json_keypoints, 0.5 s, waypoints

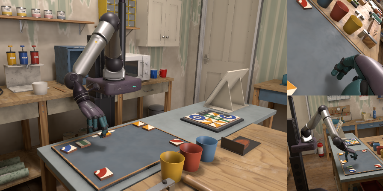R 458 -375 922, 2 0 -100, 98 19 2, 55, tips 15 12 124, 24 82 125, 7 82 125, -10 40 66, -21 39 60. Base. Camera 1239 -850 1311, -71 66 -24, 68 73 3
{"arm": {"points": [454.9, -375.5, 1042.2, 420.8, -382.6, 921.4, 494.4, -368.1, 923.1], "thumb": [15.1, 11.6, 124.3], "index": [23.6, 81.6, 125.0], "middle": [6.5, 81.5, 125.3], "ring": [-9.9, 40.2, 66.1], "little": [-21.2, 39.1, 59.6]}, "base": [0.0, 0.0, 0.000]}

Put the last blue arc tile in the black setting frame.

{"arm": {"points": [435.0, -490.1, 1023.4, 399.4, -498.1, 903.1, 472.4, -482.1, 903.7], "index": [23.6, 80.9, 125.1], "middle": [6.4, 80.9, 125.3], "ring": [-9.9, 40.4, 65.9], "little": [-20.9, 39.0, 59.5]}}
